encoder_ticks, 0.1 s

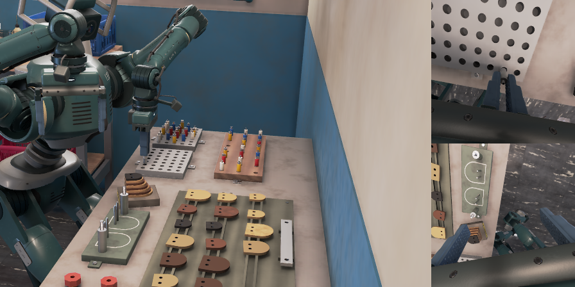R joints 151 60 -122 86 -63 114 -112, 397 -398 247, 0 0 -100, -71 -71 0, 110. L joints 132 9 -112 113 128 -66 109, 312 -16 62, -1 0 -100, 38 -93 -1, 10. Torso joints 256. Base. Camera 1211 -1290 640, -44 83 -33, 88 48 4
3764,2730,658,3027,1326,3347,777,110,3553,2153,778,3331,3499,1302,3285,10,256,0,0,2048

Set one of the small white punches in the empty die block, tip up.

3764,2730,658,3027,1326,3347,777,110,3548,2149,773,3331,3493,1309,3288,8,256,0,0,2048
